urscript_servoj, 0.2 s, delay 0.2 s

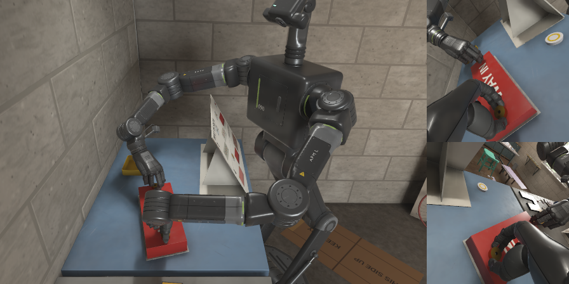R joints 72 37 -90 78 116 -66 -79, 456 -127 63, 0 0 -100, -33 95 0, 19, tips 16 30 124, 24 63 125, 6 64 125, -10 40 64, -21 39 57. L joints 61 26 -63 63 97 -80 -79, 506 118 64, 0 1 -100, 28 96 1, 19, tips 15 -29 124, 24 -62 125, 6 -63 124, -10 -40 63, -21 -40 57. Torso joints 386. Base. Camera 707 759 750, -42 -77 -49, -88 47 3
servoj([1.2645, 0.6406, -1.5738, 1.3531, 2.0179, -1.1440, -1.3856]) # right
rq_move(205) # right
set_thumb([0.016, 0.030, 0.124]) # right
set_index([0.024, 0.063, 0.125]) # right
set_middle([0.006, 0.064, 0.125]) # right
set_ring([-0.010, 0.040, 0.064]) # right
set_little([-0.021, 0.039, 0.057]) # right
servoj([1.0618, 0.4586, -1.1053, 1.0965, 1.6921, -1.4016, -1.3749]) # left
rq_move(206) # left
set_thumb([0.015, -0.029, 0.124]) # left
set_index([0.024, -0.062, 0.125]) # left
set_middle([0.006, -0.063, 0.124]) # left
set_ring([-0.010, -0.040, 0.063]) # left
set_little([-0.021, -0.040, 0.057]) # left
set_torso([0.386])
set_base([0.000, 0.000, 0.0000])

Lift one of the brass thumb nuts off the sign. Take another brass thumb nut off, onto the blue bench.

servoj([1.3217, 0.3706, -1.6328, 1.0177, 2.0175, -1.6305, -2.0823]) # right
rq_move(247) # right
set_thumb([0.017, 0.049, 0.118]) # right
set_index([0.022, 0.053, 0.122]) # right
set_middle([0.006, 0.054, 0.121]) # right
set_ring([-0.010, 0.040, 0.059]) # right
set_little([-0.021, 0.039, 0.054]) # right
servoj([0.9317, 0.6599, -1.0974, 1.5386, 1.2965, -0.9847, -0.3740]) # left
rq_move(245) # left
set_thumb([0.017, -0.050, 0.118]) # left
set_index([0.022, -0.052, 0.122]) # left
set_middle([0.006, -0.055, 0.121]) # left
set_ring([-0.010, -0.040, 0.059]) # left
set_little([-0.021, -0.040, 0.054]) # left
set_base([0.000, 0.000, -0.0004])
